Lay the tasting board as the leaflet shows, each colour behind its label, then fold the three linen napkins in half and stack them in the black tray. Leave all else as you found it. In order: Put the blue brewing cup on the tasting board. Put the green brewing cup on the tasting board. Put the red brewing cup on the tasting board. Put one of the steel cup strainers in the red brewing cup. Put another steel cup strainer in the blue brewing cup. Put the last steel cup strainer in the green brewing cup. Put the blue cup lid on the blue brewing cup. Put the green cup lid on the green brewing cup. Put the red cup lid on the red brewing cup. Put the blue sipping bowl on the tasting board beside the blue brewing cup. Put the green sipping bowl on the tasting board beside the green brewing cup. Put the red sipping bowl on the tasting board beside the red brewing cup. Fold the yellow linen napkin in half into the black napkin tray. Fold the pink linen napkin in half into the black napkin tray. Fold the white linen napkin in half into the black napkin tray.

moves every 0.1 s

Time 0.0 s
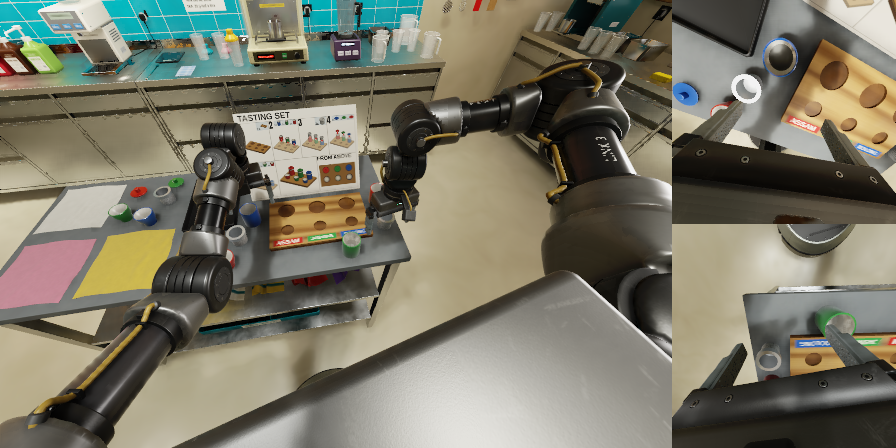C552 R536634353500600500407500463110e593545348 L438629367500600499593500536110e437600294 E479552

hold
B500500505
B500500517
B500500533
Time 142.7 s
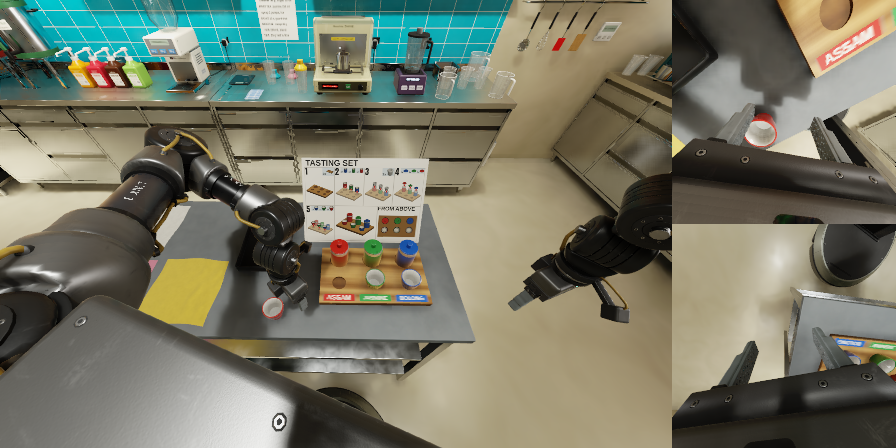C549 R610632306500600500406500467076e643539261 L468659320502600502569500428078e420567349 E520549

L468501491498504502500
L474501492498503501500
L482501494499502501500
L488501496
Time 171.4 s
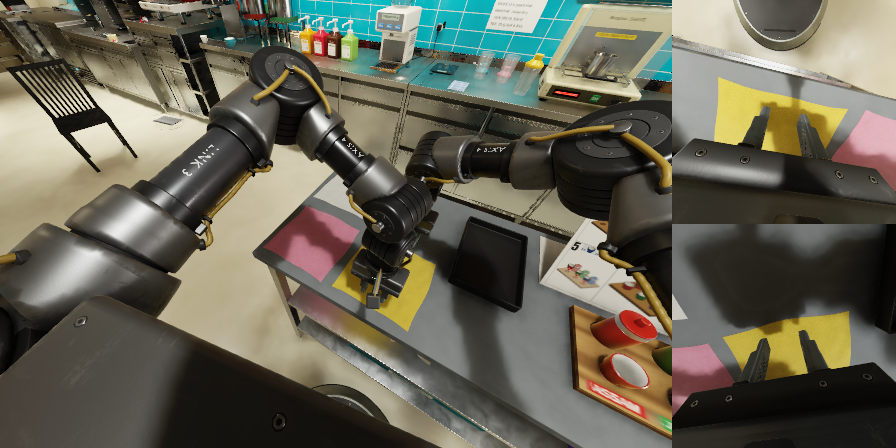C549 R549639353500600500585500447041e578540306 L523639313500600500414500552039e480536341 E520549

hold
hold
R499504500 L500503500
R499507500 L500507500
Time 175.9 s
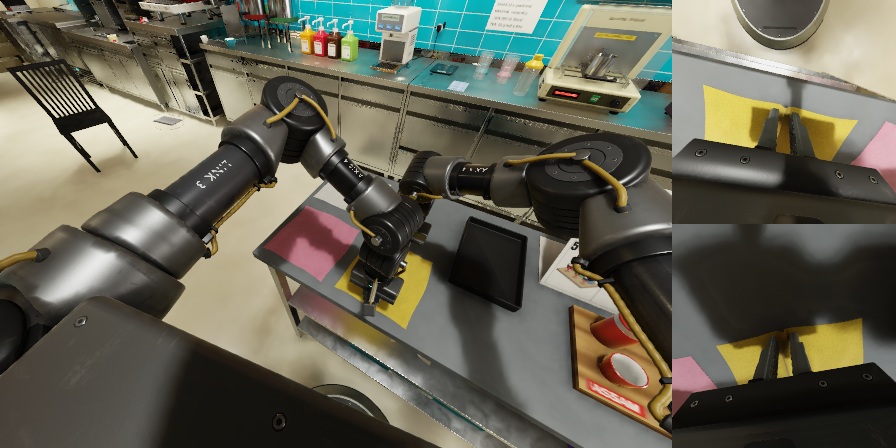C549 R548649353500600501585500448017e576549307 L523649314500600501415500553016e481545343 E520549

L500502500500500500497
R500503500500500500497
L501502500500500500497
R501502500500500500497
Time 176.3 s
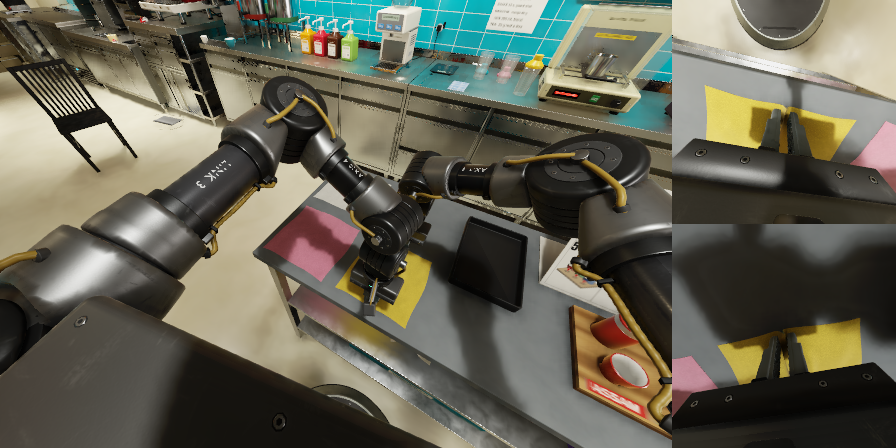C549 R548649353500600501585500448012e576549307 L523649314500600500415500552011e481545343 E520549

L500502500500500500497
hold
L500502500500500500497
hold
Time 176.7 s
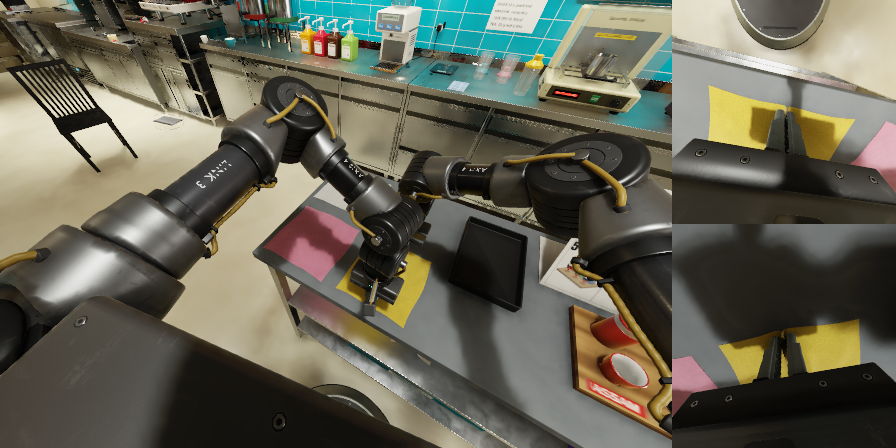C549 R548649353500600500585500448010e576549307 L523649314500600501415500552002e481545343 E520549

hold
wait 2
R501503500499500500496 L500502500500500500497
hold
hold
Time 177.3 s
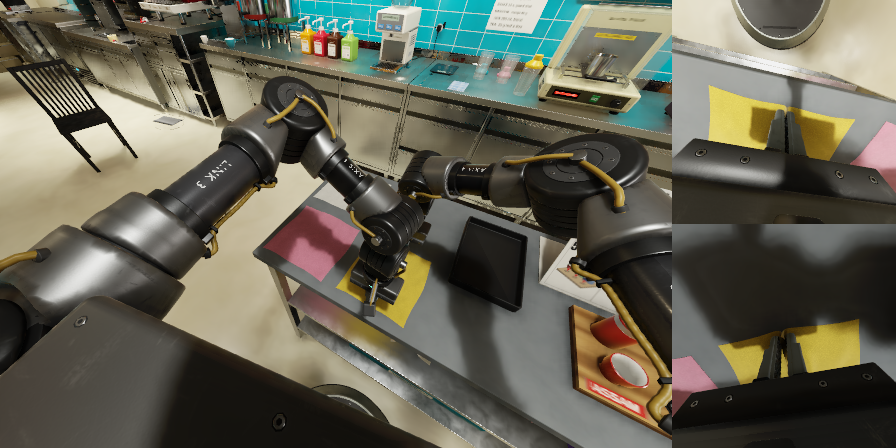C549 R548649353500600500585500448010e576549307 L523649314500600501415500552002e481545343 E520549

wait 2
R501503500500500500497
hold
R501503500500501500497
hold
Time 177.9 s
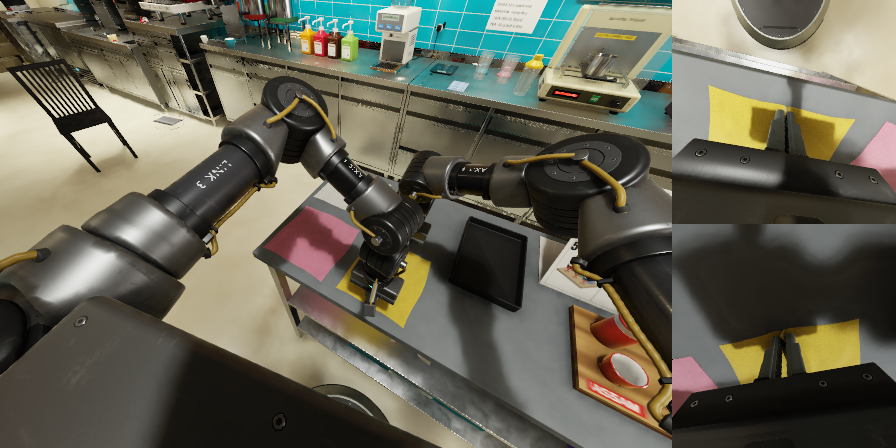C549 R548649353500600500585500447008e576549307 L523649314500600501415500552002e481545343 E520549

hold
R501497500 L500497501
R501492499 L500492501
R500486500500500500497 L500487500
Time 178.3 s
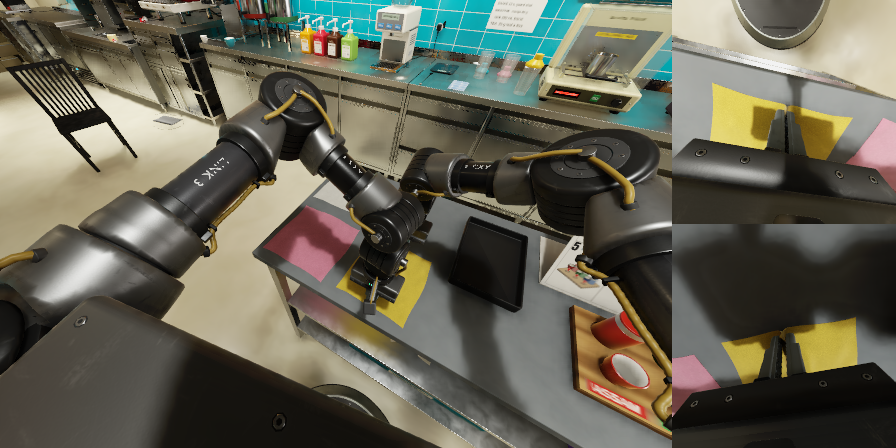C549 R548648353500600500585500447008e577548306 L523647314500600501415500552002e481544342 E520549

R499482499 L500483499
R499480499 L500480500
R500480500 L500480500499500501500
R500480501 L500480500
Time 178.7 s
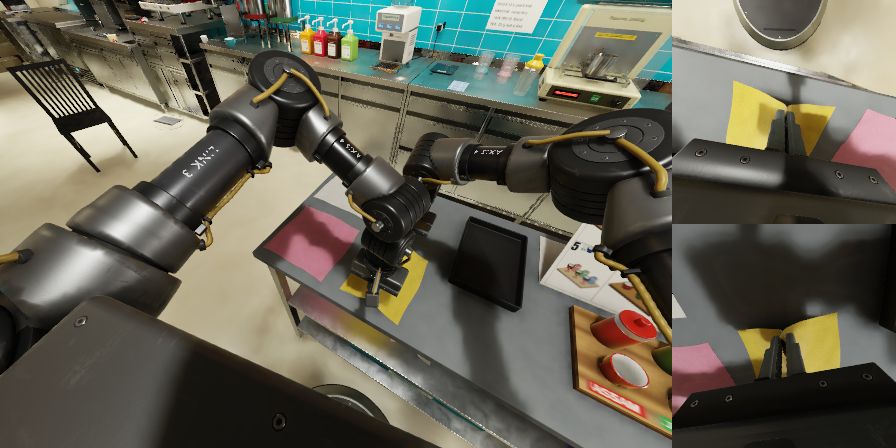C549 R548638353500600500585500447008e578542306 L523638314500600500415500552002e480538342 E520549

R500481500 L500481500500500500500
R501480500 L500481500
R501481500 L501481500
R501481501 L502481501500500499500
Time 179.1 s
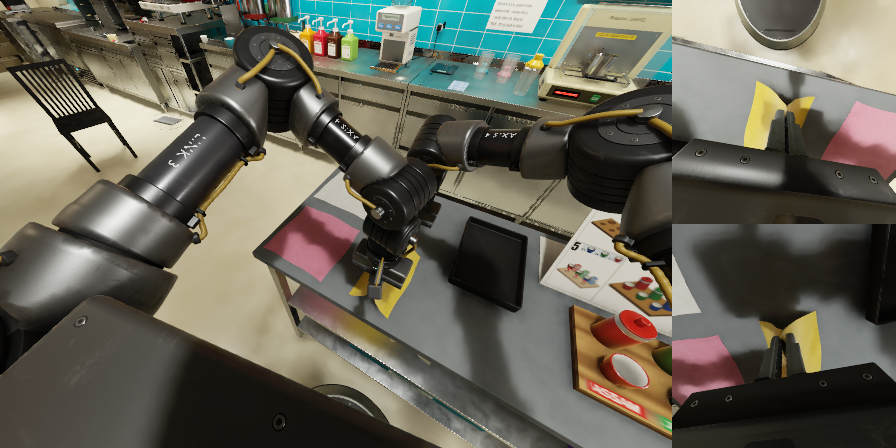C549 R548630353500600500585500447008e579536305 L523630314500600500415500552002e478531342 E520549

R503481502501500499500 L504481502501500498500
R505482503502500499500 L505482503501500498500e497483496
R505483504503500499500 L506483503501500497500
R506484504503500498500 L508484503502500496500
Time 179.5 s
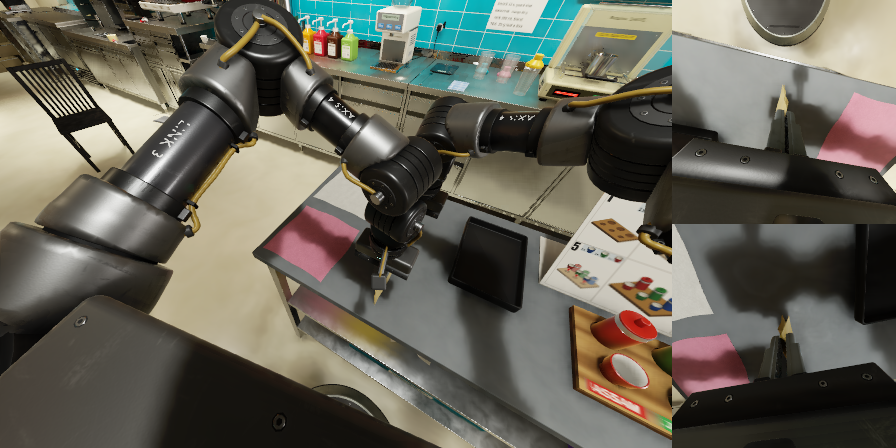C549 R550622355502600504585500447008e580530303 L526622316505600502415503552002e476524340 E520549

R506485504502500498500 L508485503502500496500
R505488504502500498500 L505489503501500497500
R504492503 L504492503501500498500
R502496501
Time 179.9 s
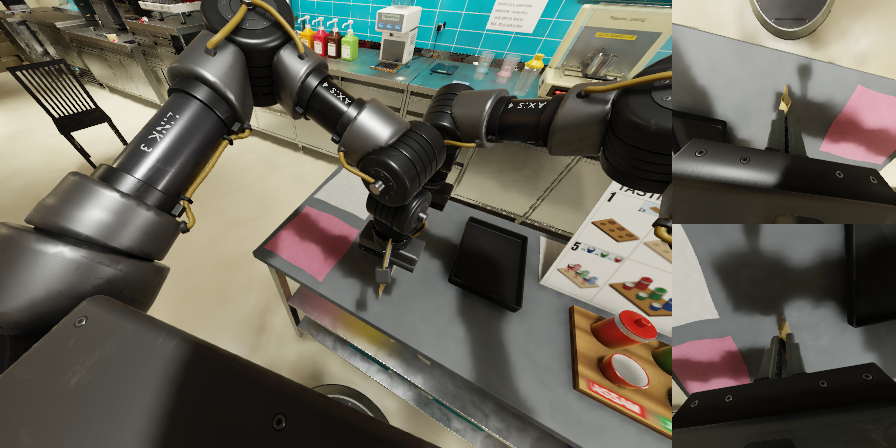C549 R552618356504600506585500447008e580526302 L528617317508600504415505552002e474521340 E520549

L501499500
hold
R500500500501500500500
hold
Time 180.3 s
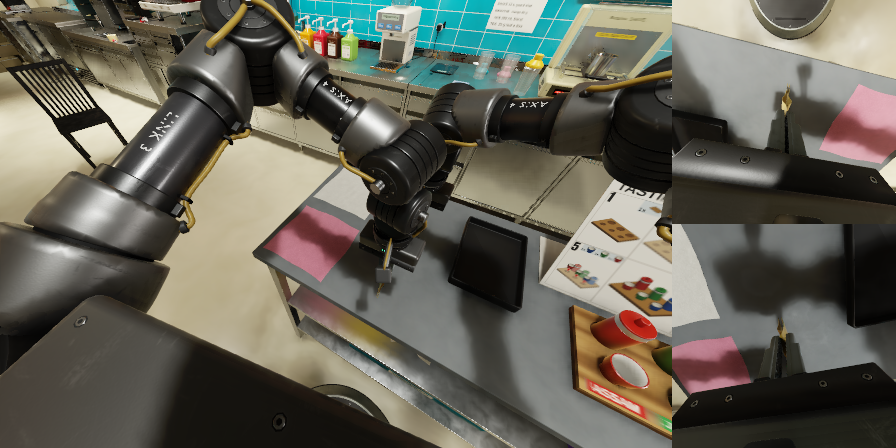C549 R552617356504600507585500447008e580526302 L528617317508600504415505552002e474520340 E520549

hold
hold
hold
hold
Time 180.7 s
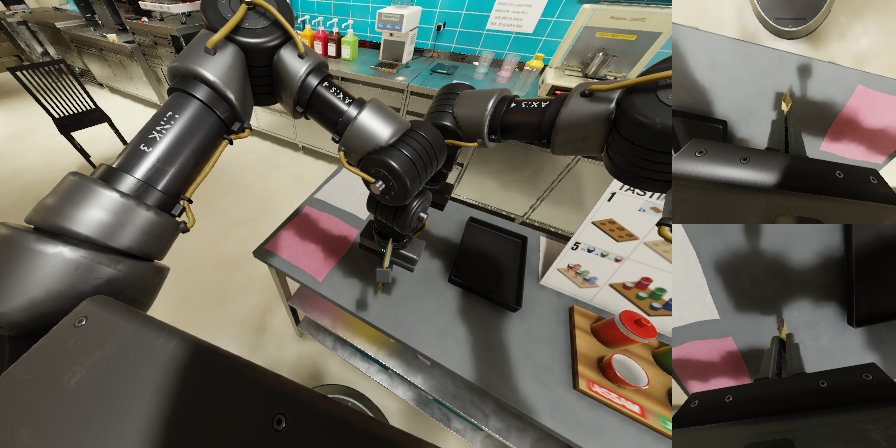C549 R552617356504600507585500447008e581526302 L528617317508600504415505552002e474520340 E520549

hold
hold
hold
hold
hold
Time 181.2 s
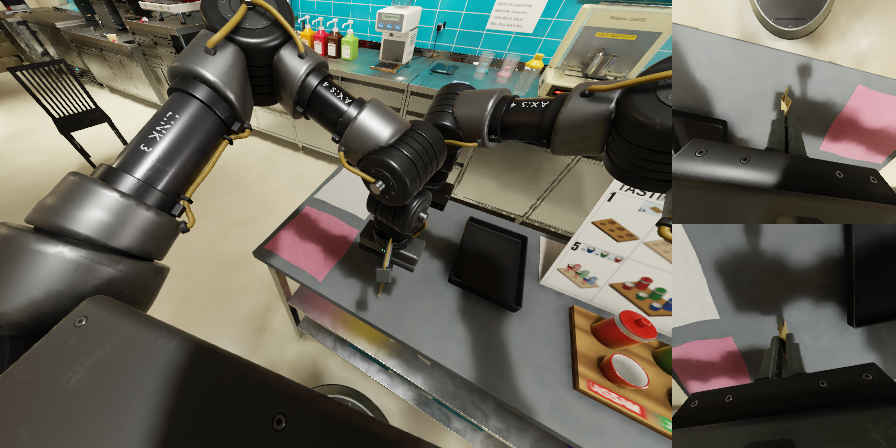C549 R552617356504600507585500447008e581526302 L528617317508600504415505552002e474520340 E520549

R504499501 L505499501500500499500
R509499502500500499500 L510499502500500498500
R515499504500500498500 L514499503499500497500
R518499505501500497500 L518499504499500495500
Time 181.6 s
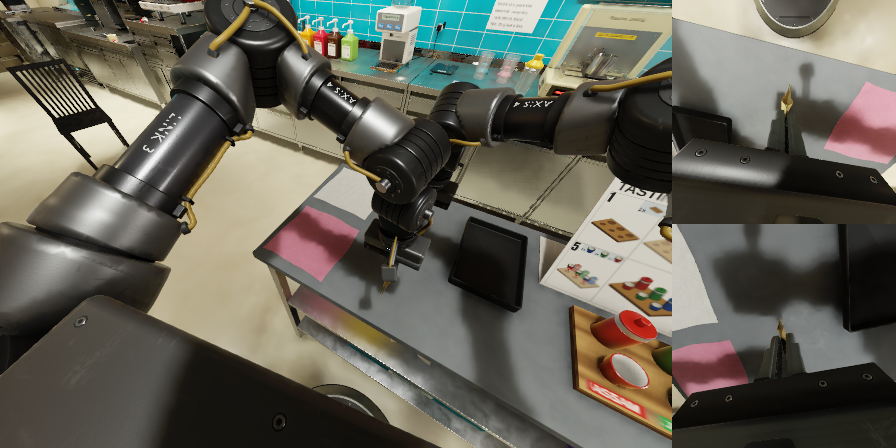C549 R556617357506600507585499447008e581526302 L532617318511599504415507552002e475521340 E520549

R521499505501500497500 L521499506500499494500
R525498506501499497500 L525498507500499494500
R529498507501500496500e505496497 L529498507499500493500
R531498508502500496500 L531498507499500492500
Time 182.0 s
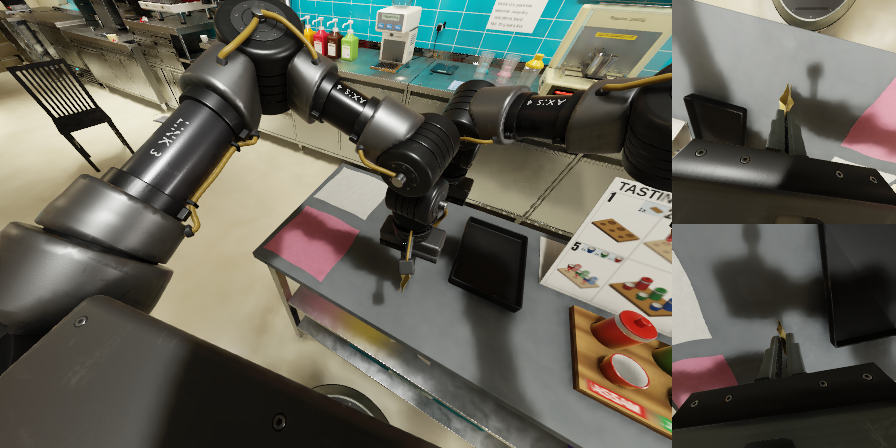C549 R567616360511599509585495447008e584525301 L543616321520598503416515552002e477524340 E520549

R531498508502500496500 L531498508499499492500
R531498508501500496500e509506500 L531498508500499492500
R532498508501499495500e508507500 L532498507500499492500
R532498508501500495500 L532497507499499492500
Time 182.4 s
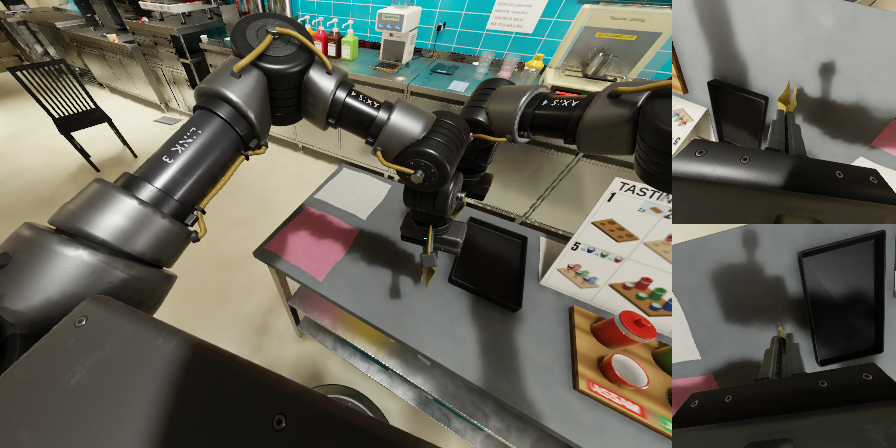C549 R581616363517598511585491448008e587527300 L556615324531595503418525551002e480528339 E520549

R531497508502500495500 L532498508499499492500
R530497508502499496500e509507500 L531498508499499492500e510507497
R531498506501499496500 L531498506499499492500
R533499504501500496500 L531498504499499492500
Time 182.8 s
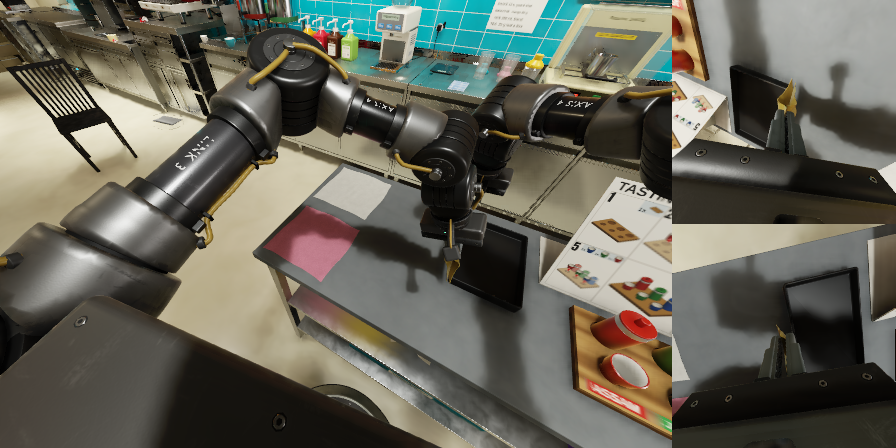C549 R593615367522597512585487448008e591529300 L569615327540592501420534549002e484531338 E520549

R531500500501500496500 L532499500498499492500
R530499496500500495500 L531499496498499492500
R531499493499500495500e514505496 L530499492497499492500
R531500491499500496500 L530499491497499492500
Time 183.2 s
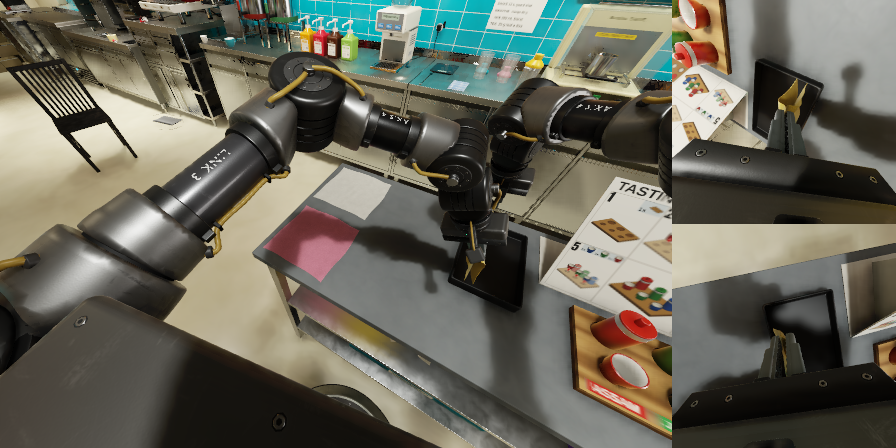C549 R608614366529595512584481448008e596530299 L584614326551586499424546546002e490537337 E520549

R531501490499500496500 L531500490497499492500
R531500490499500496500 L531501490497499492500
R531500490499499496500 L531501490496500492500
R530500490499499496500 L530500490496499492500
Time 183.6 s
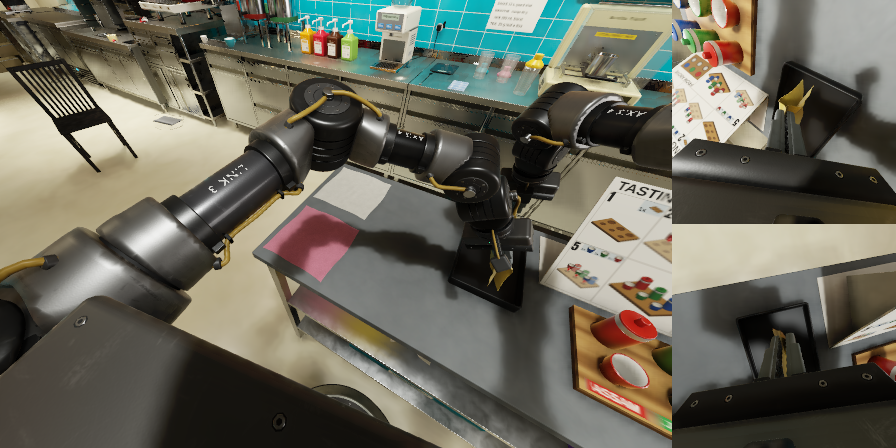C549 R622615361534593511583475449008e603530296 L598615322561579495430557543002e496544334 E520549

R528500491499500496500 L528500490497499492500
R526501492500500496500 L526501491498499493500
R521505493e514507495 L521504493498499495500
R515508493500500499500e514510495 L515508493499500497500
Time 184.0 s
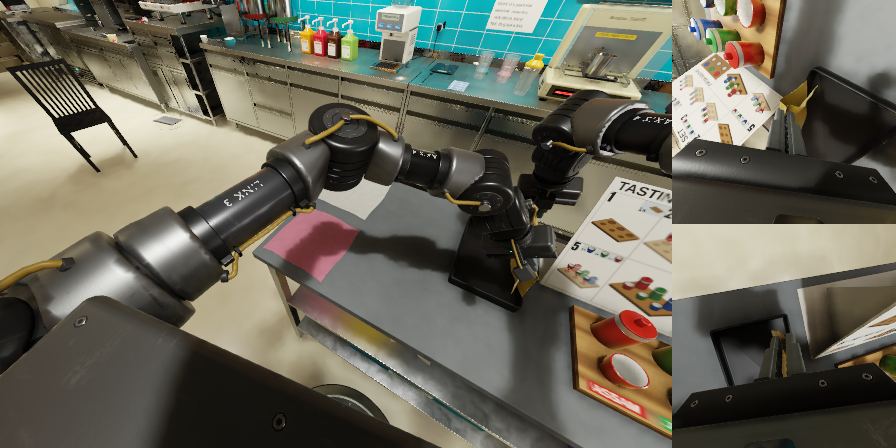C549 R633616358539591511581471450008e609531293 L609616318568573493435565540002e502550330 E520549

R510509495 L509509495
R506508496 L505508496
R502505498 L503505498
R501503499 L501503499
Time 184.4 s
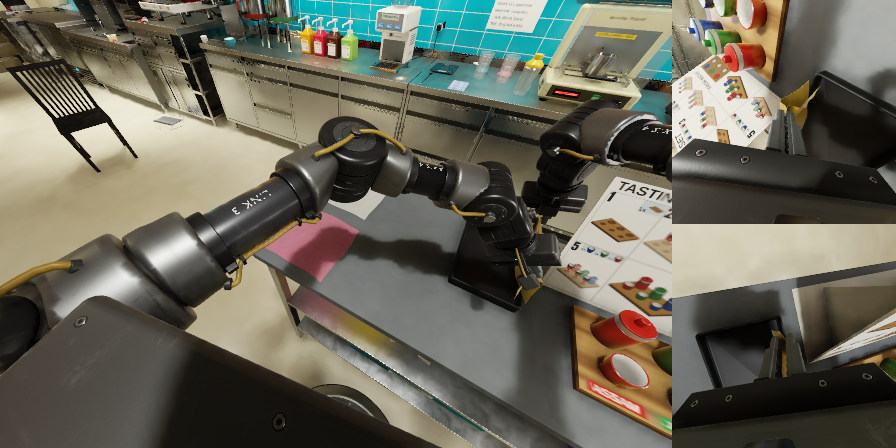C549 R636619356539591511581471450008e611534292 L612619317569572493436565540002e504553327 E520549

L500502499
R501501499
R500501500
L500500500
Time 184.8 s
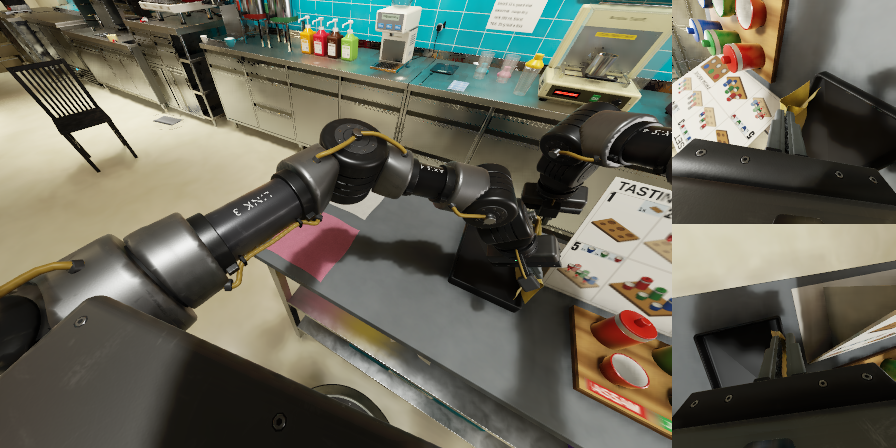C549 R637620356539591511581471450008e612534292 L613620317569572493436565540002e504554327 E520549

hold
hold
hold
hold
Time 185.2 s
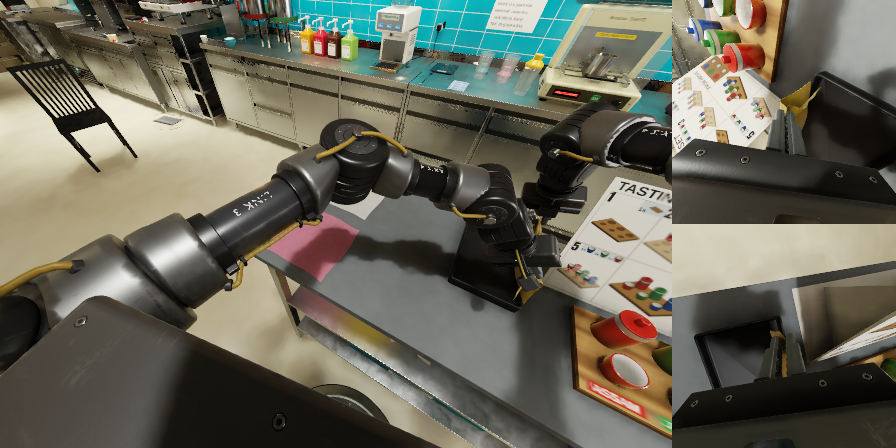C549 R637620356539591511581471450008e612534292 L613620317569572493436565540002e504554327 E520549

R497501501 L498501501
R495502503 L495502503500500501500
R493503504500500501500 L492504504501500502500
R491505505501500502500 L491505505502500503500
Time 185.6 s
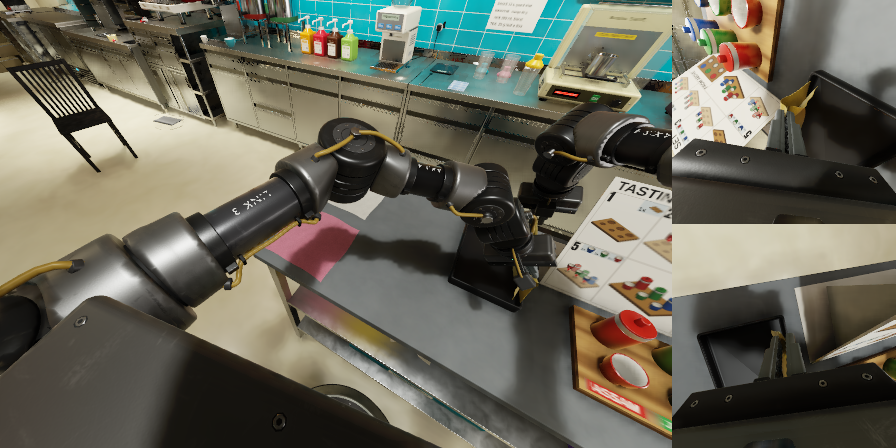C549 R635621357539592510582471450008e611535293 L611621318568573493435564540002e504554328 E520549

R491507505501500502500 L492507505502500503500e500494501
R493509505501500502500 L493509505501500503500e500498501
R493510505501500502500 L493510504501501503500
R492511504500500502500 L492510504501501504500
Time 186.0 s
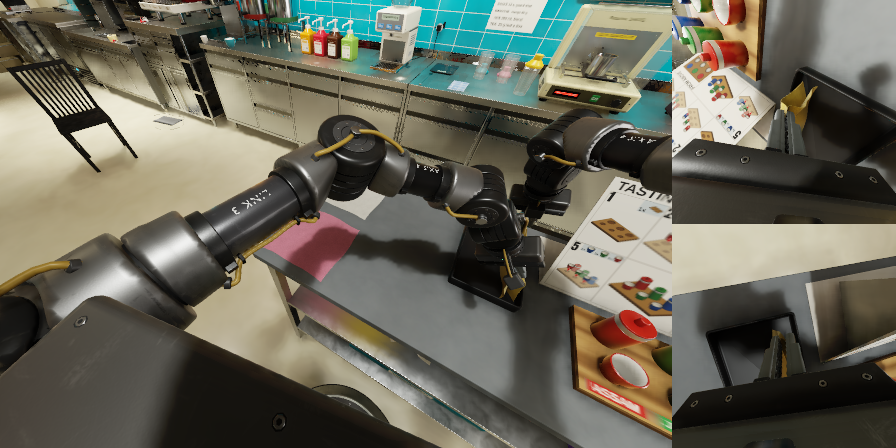C549 R632625359536593512582475449008e609538294 L607625320564577494432560542002e503553328 E520549

R492510505501500502500 L492509505501500504500
R492510505501500502500 L492510505502500503500
R493510504501500502500 L492510505502500503500
R492510504501500502500 L492510505501500504500
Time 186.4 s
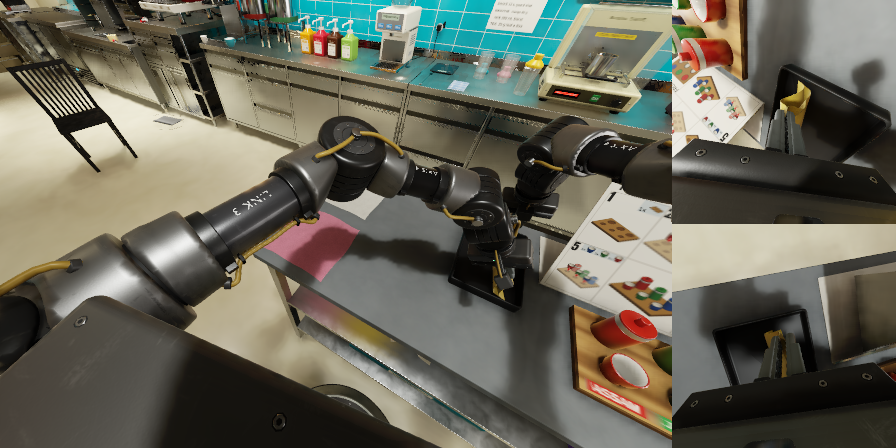C549 R629629361533594512583477449008e608542296 L605628322560580496430556544002e503554328 E520549

R492509505501500503500 L492510505501500504500
R491509506501500503500e497511503 L491509505502501504500
R491509505501500503500e497511503 L491509505502501504500
R492509505501500502500e496510503 L491509505502500504500
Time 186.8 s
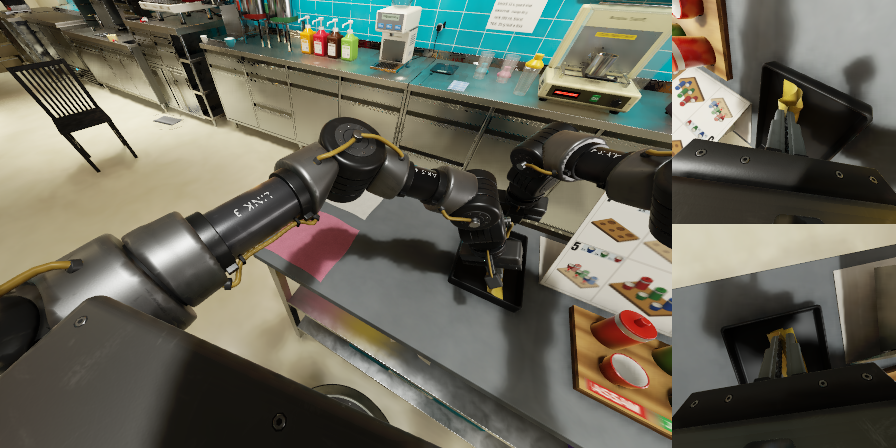C549 R624634363529595514584482449008e606546297 L600633324555584497426550546002e503554328 E520549

R491509505501500502500 L491509505502500504500
R491509505501500503500 L491509505502500504500
R491509505501500503500 L491509505502500504500
R492509505501500503500 L492509504502501505500
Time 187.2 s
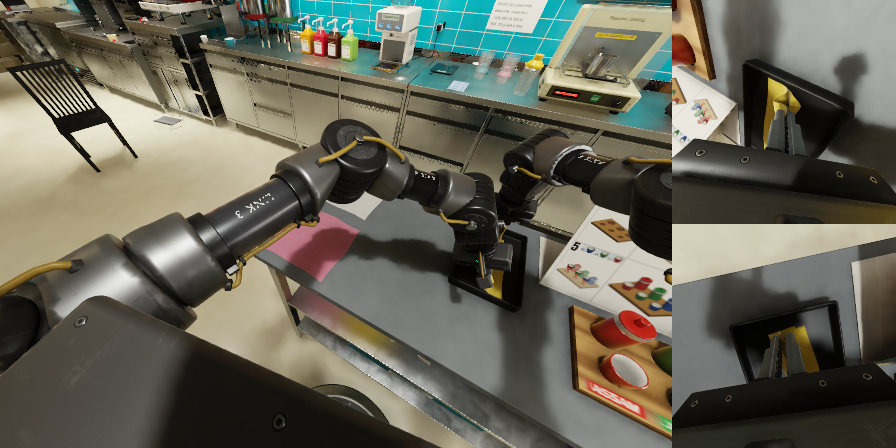C549 R621638366525596515584486448008e604550298 L596638327550587500423544547002e504555328 E520549

R492509505501500503500 L492510504502501505500
R492509505501500503500 L492510505502500504500
R492510505502500503500 L492510505502500504500
R492509505502500502500 L492508505502500504500
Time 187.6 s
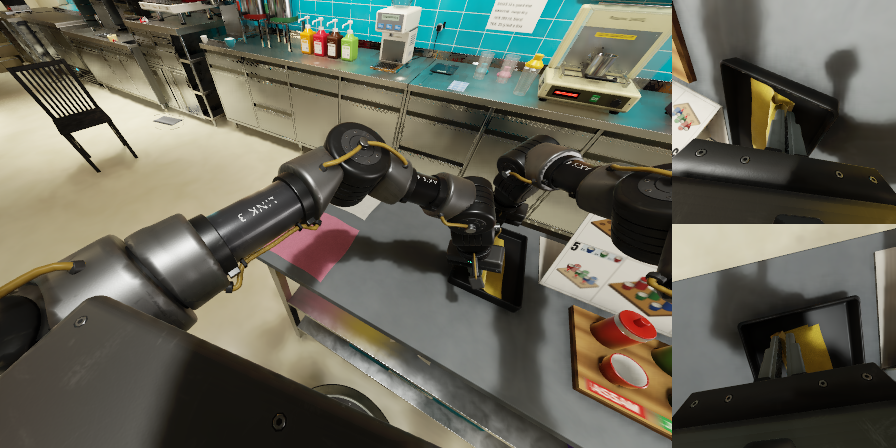C549 R617642368521596516585490448008e603553299 L593641329545589502421538548002e505555327 E520549

R493508504501500502500 L493508504502500503500
R494507503501500502500 L495507503502500503500
R496505502501500502500 L496505502
R498503502501500502500 L497504501501500501500
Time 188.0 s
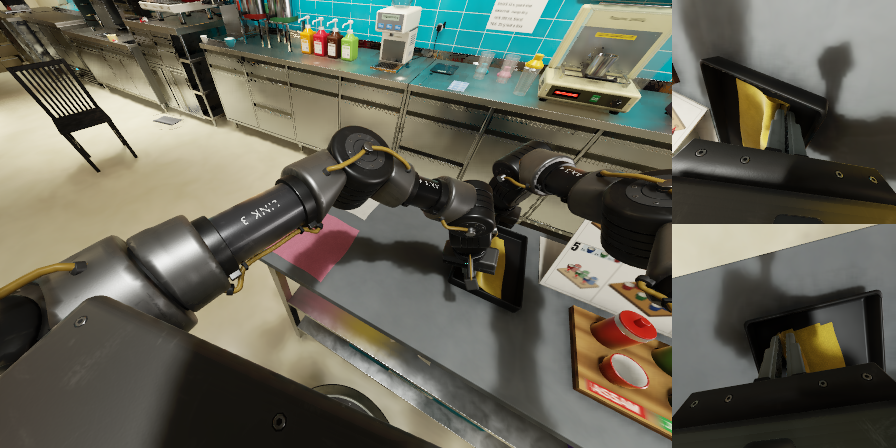C549 R615645369518597518585494448008e602556299 L591645330540591504420533549002e506556326 E520549

R499502501 L498503501501500501500
hold
hold
hold
L500501500
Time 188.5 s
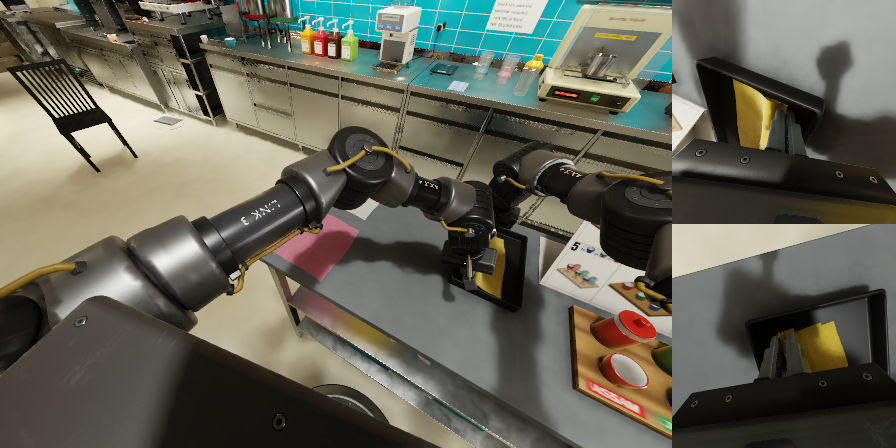C549 R614646370517597518585495448008e602556299 L590645330540592505419532550002e506556326 E520549

hold
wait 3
R502497500500500499500 L502497500500500499500
R503492499499500498500 L503492499499500498500
R504486498498500496500 L504486498498500497500
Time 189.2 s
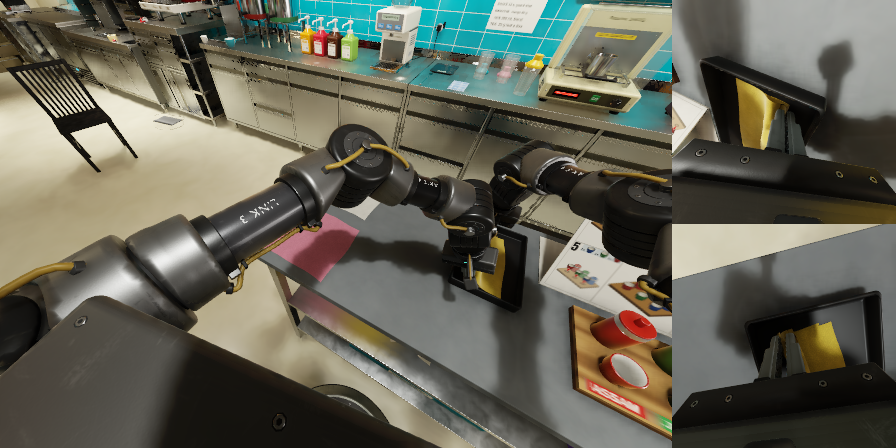C549 R615644369518597518585494448008e602555299 L591644330541591504420533550002e505555326 E520549

R504481498498500495500 L505482497498500497500
R505479497497500495500 L505479497498500496500
R507478496497500495500 L506477496498500495500
R507478496497500494500 L507478496497500495500
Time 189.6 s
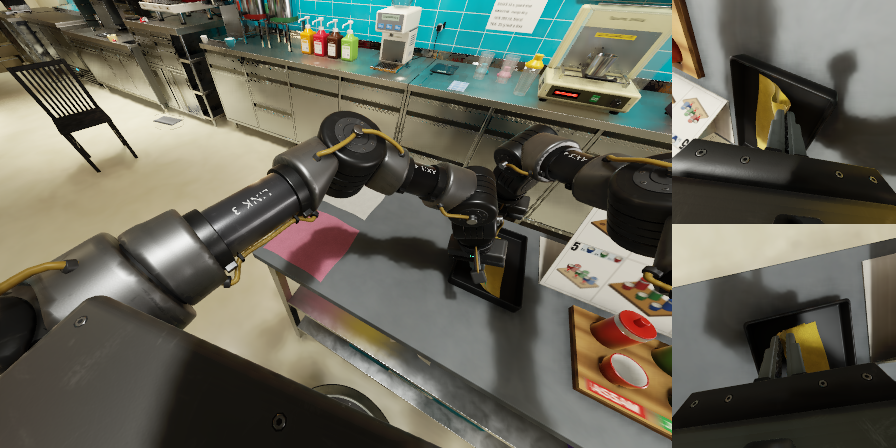C549 R617637368525596514584486448008e600550300 L593636329545589502422539549002e503551329 E520549

R508479496497500494500 L509479496497500495500
R510481495496500494500 L510481494497500495500
R512483493496500493500 L511483493497500494500
R512484492496500492500 L513484492496500494500e498494501
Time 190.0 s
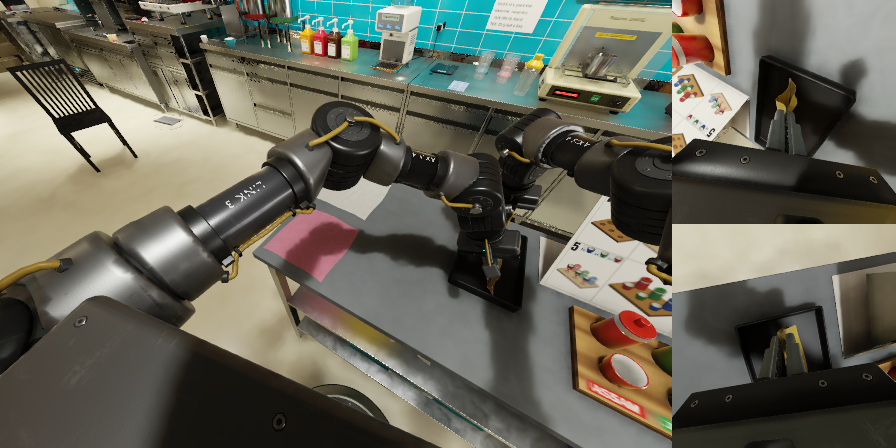C549 R622627366535593509582474449008e597545301 L598626326553585498426548546002e501549330 E520549

R512485492496500492500 L513485492496499494500e498496501
R513484492496500493500 L513485492497499494500
R513485491495500493500 L512485492497500494500
R513487491495500493500 L513486491496500494500
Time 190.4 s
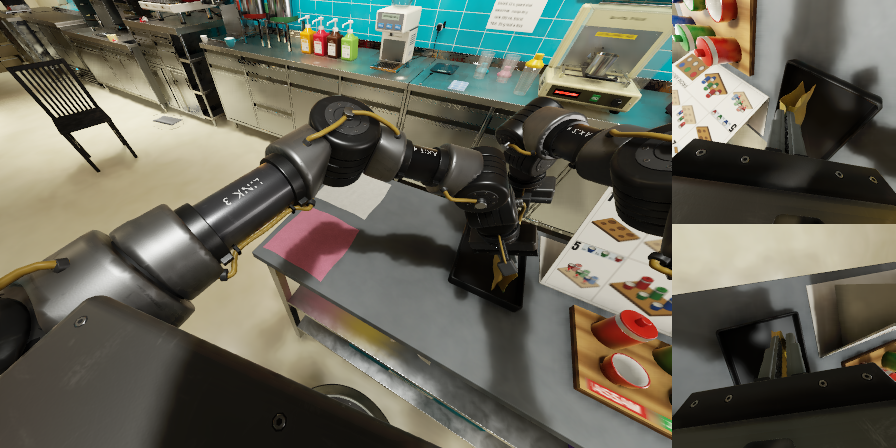C549 R628620362545589503579462452008e594542302 L603619323561579494430557543002e501547330 E520549

R515489491496500493500 L515489491496500493500
R517492490497500493500 L517492489497500493500
R519496488497500493500 L519496488497500494500
R517500489497500494500 L517500489497499495500
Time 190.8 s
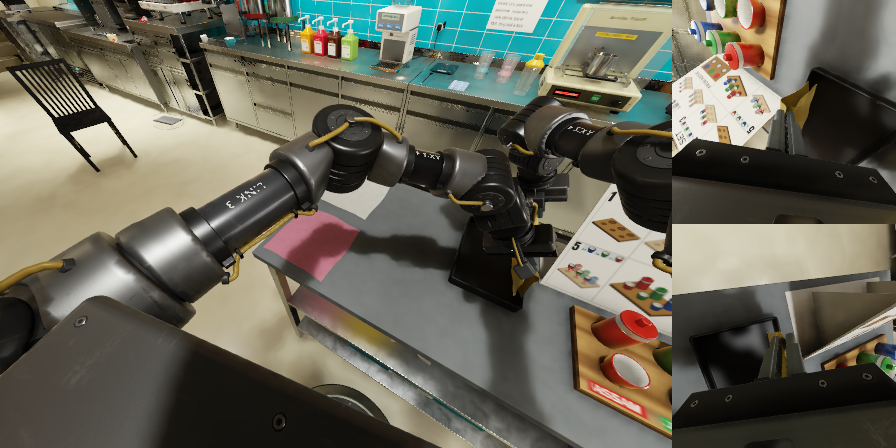C549 R635616358554584499574452454008e595540301 L611616318568573490436565540002e503550329 E520549

R514504491498500496500 L514503491498499496500
R508507495499500498500 L508507495499500497500
R503509498 L503509498
R500507499 L500506500
